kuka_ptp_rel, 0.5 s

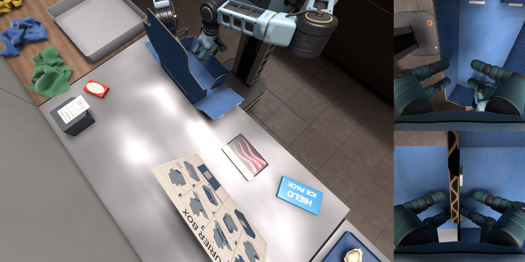R joints 111 26 -128 98 -69 62 154, 459 -114 831, -6 1 -100, 10 100 0, 40, tips 19 -28 113, 19 29 113, -19 6 120, -19 -8 121. L joints 110 28 -105 114 -78 75 79, 391 38 920, 4 -5 -100, 100 -7 4, 32, tips 19 25 113, 19 -23 113, -19 -23 114, -19 23 113. Torso joints 628. Base. Camera 790 436 1577, -19 -24 -95, -74 67 -2

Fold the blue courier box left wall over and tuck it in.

R: PTP_REL {A1 -0.07, A2 -0.04, A3 0.00, A4 -0.11, A5 0.01, A6 0.00, A7 -0.06}
R: GRIP(40.6)
L: PTP_REL {A1 -5.20, A2 -3.24, A3 -4.03, A4 -4.64, A5 -3.90, A6 -5.11, A7 -2.17}
L: GRIP(40.4)
L: SET_thumb({thumb_x -0.1, thumb_y 2.0, thumb_z -0.3})
L: SET_index({index_x 0.0, index_y -3.1, index_z 0.8})
L: SET_middle({middle_x 0.0, middle_y -2.8, middle_z -0.6})
L: SET_ring({ring_x 0.0, ring_y 3.5, ring_z 0.8})
